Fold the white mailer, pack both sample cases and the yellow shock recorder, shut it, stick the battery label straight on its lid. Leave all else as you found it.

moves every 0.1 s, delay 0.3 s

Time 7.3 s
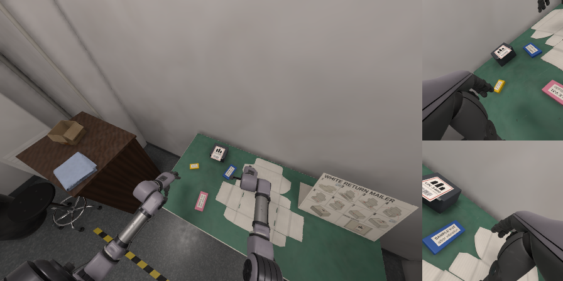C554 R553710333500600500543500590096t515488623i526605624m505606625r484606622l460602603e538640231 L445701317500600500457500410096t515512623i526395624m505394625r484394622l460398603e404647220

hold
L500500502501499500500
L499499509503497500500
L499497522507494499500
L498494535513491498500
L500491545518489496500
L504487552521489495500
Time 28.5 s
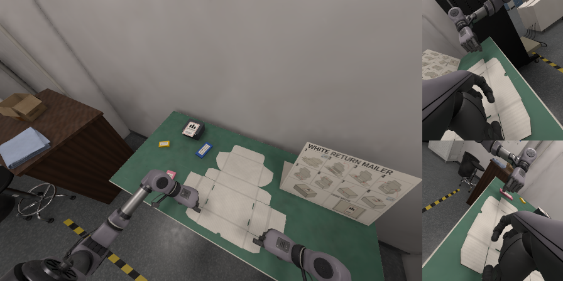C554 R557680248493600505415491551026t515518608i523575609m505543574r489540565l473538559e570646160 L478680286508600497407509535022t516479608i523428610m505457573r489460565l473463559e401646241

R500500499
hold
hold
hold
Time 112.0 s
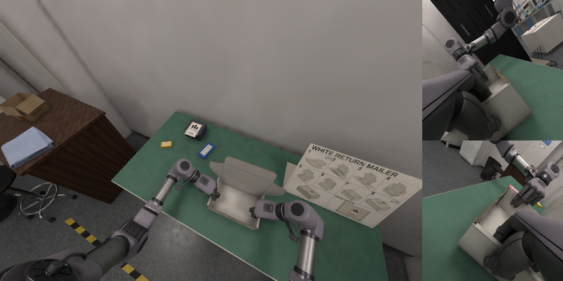C554 R557688276500600500404500528004t516537623i521557624m505555623r488543555l472540551e559651199 L503686298532593482418536545012t514465622i522437625m505439625r488457556l472460551e430652254

hold
hold
L501500499
hold
hold
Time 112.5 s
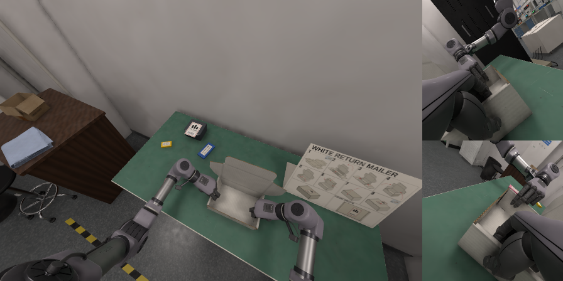C554 R557688276500600500404500528003t516537623i521557624m505555623r488543555l472540551e559651199 L503686298532593482418537545012t514465622i522437625m505439625r488457556l472460551e430652254

hold
L499500499496500493500
L498499500493500487500
L498499501491500484500
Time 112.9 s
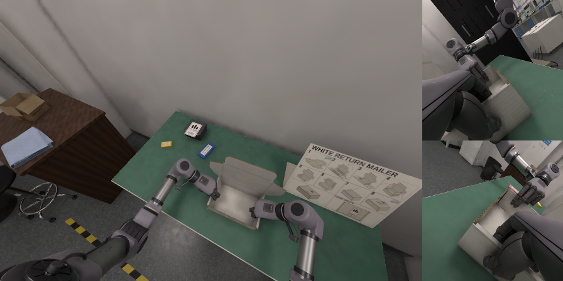C554 R557688276500600500404500528004t516537623i521557624m505555623r488543555l472540551e559651199 L503686298532593482418536545012t514465622i522438624m505439624r488457556l472460551e430652254

L498499501491500484500
L499500500493500488500
Lt503480493i499514495
hold
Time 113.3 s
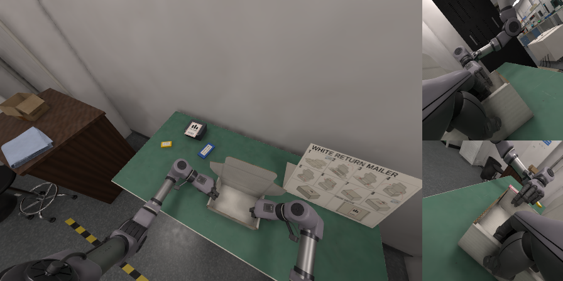C554 R557688276500600500404500528004t516537623i521557624m505555623r488543555l472540551e559651199 L502686298544586476424550542011t514465622i522438624m505440624r488457556l472460551e429651255

hold
hold
L502499498503501505500t502484495i500509497m500506497l500499499
L503499498506501512500t502488497i500507498m500504498
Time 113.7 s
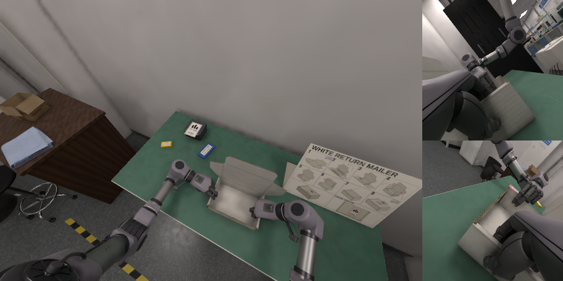C554 R557688276500600500404500528004t516537623i521557624m505555623r488543555l472540551e559651199 L502686299552581472429559539010t514465622i522439624m505441624r488457556l472460551e429651255

Rt502524490m500492496 L504499497508501514500t501491498i500506498m500503498
L504500497508500513500t501493498i500506498m500502498
L504501497507500514500t501494498i500505499m500501499
L503502498507500514500i500503499
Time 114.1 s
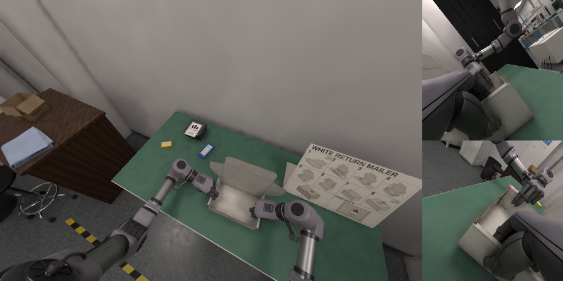C554 R557688276500600500404500528004t516537623i521556624m505555623r488543555l472540551e559651199 L502686299541588477423547542010t514465623i522439624m505441624r488457555l472459551e429651255

L504503498508500515500t501492498i500504499m500502500
L503504497508500515500i500504499
L503504497508500516500t500493498m500501500
L503504497508500515500
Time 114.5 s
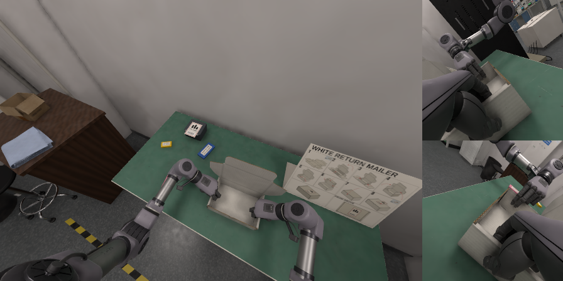C554 R557688276500600500404500528004t516537623i521556624m505555623r488543555l472540551e559651199 L503686298523597488415526547010t514466623i522441624m505441623r488457555l472459550e431652253

L502504498505500510500i500503500
hold
hold
Lt500490498i500504499m500501500l500501501
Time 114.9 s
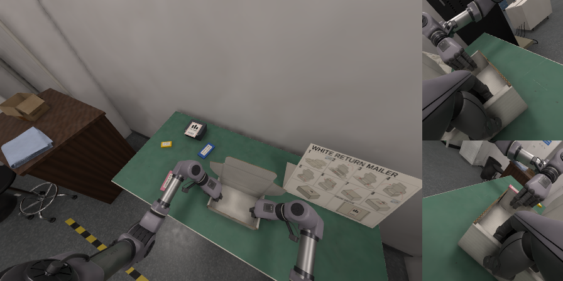C554 R557688276500600500404500528004t516537623i521556624m505555623r488543555l472540551e559651199 L503687298502600500412502548009t514466623i521441624m505442623r488457556l472459550e437653251

Lt502481494i500509497m500506498r500501501
Lt502475490i499512495m500508496
Lm500508496
Lt503474489i499514494m500510496r500499500
L500502499499501499500i499513495m500509497
L500501499496501493500
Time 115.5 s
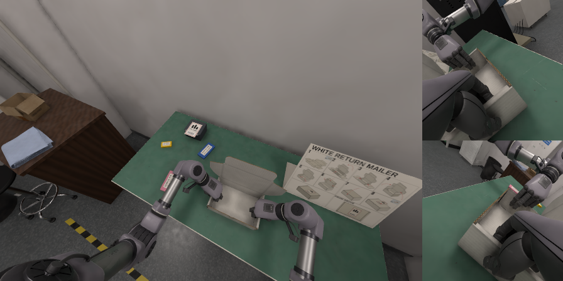C554 R557688276500600500404500528004t516537623i521556624m505555623r488543555l472540551e559651199 L503687298500600500412500548007t514464623i521442624m505443623r488458556l472460551e438653251

L499500499492500487500m500506497l500499499
L497500500490500484500
L497500500490500483500t503473489i499510496
L497500501491499484500t503473488r500501499
